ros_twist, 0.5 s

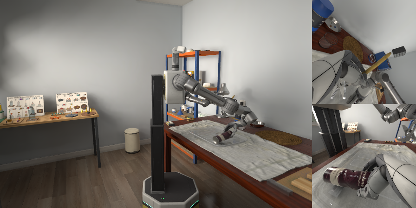R 498 -134 72, -53 -23 -82, -47 88 5, 56, tips 13 15 134, 25 86 135, 6 88 135, -11 88 131. L 569 88 279, 5 -100 0, -92 -4 40, 0, tips 19 -44 120, 19 -64 123, 7 -48 68, -11 -46 60. Base. Camera -145 -1745 660, 1 98 -19, 100 -2 -2

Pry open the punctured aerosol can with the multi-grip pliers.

right_twist: {linear: {x: 0.008, y: 0.009, z: 0.009}, angular: {x: -0.01, y: 0.00, z: -0.69}}
right_gripper: {position: 0.041}
right_thumb: {thumb_x: 0.000, thumb_y: 0.000, thumb_z: 0.000}
right_index: {index_x: 0.000, index_y: 0.000, index_z: 0.000}
right_middle: {middle_x: 0.000, middle_y: 0.000, middle_z: 0.000}
right_ring: {ring_x: 0.000, ring_y: 0.000, ring_z: 0.000}
left_twist: {linear: {x: 0.000, y: -0.001, z: 0.000}, angular: {x: 0.00, y: 0.00, z: 0.00}}
left_gripper: {position: 0.000}
left_thumb: {thumb_x: 0.000, thumb_y: -0.002, thumb_z: -0.001}
left_index: {index_x: 0.000, index_y: 0.000, index_z: 0.000}
left_middle: {middle_x: 0.000, middle_y: 0.000, middle_z: 0.000}
left_ring: {ring_x: 0.000, ring_y: 0.000, ring_z: 0.000}
cmd_vel: {linear: {x: 0.000, y: 0.000}, angular: {z: 0.000}}
